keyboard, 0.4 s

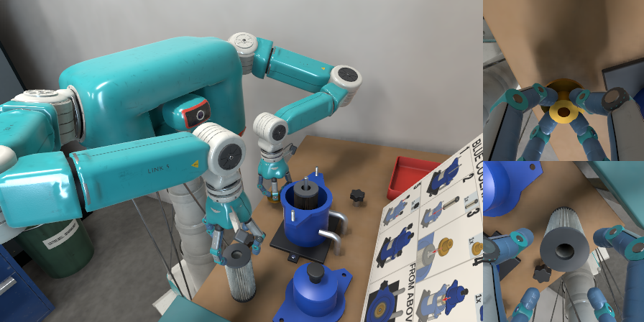R -64 433 381, 0 100 1, -88 0 48, 75, tips 0 -45 123, 44 0 123, 0 44 123, -44 0 123. L 34 548 655, 0 100 0, 100 0 -3, 19, tips 0 17 122, 16 0 122, 0 -16 123, -16 0 122. Base. Camera 596, -6 54 84, 99 12 0

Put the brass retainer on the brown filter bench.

L> f25 e1 x15
